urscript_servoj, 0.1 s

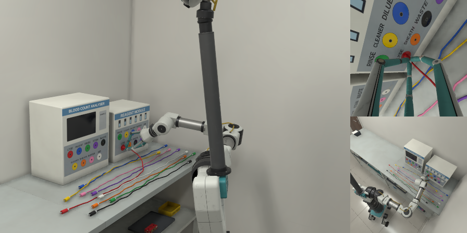R joints 81 107 -67 98 -101 41 22, 569 -685 985, 76 -29 -58, -53 23 -82, 4, tips 0 -3 197, 8 8 199, -8 8 199. Torso joints 221. Base. Camera -2 1280 1660, 15 -96 -23, -98 -17 6
servoj([1.4163, 1.8757, -1.1738, 1.7183, -1.7582, 0.7210, 0.3844])
rq_move(249)
set_thumb([0.000, -0.003, 0.197])
set_index([0.008, 0.008, 0.199])
set_middle([-0.008, 0.008, 0.199])
set_torso([0.221])
set_base([0.000, 0.000, 0.0000])

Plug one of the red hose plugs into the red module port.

servoj([1.4132, 1.8933, -1.1865, 1.7364, -1.7613, 0.6967, 0.3937])
rq_move(255)
set_thumb([0.000, 0.001, 0.196])
set_index([-0.006, -0.003, 0.194])
set_middle([0.005, -0.003, 0.194])
set_base([0.000, 0.000, 0.0007])
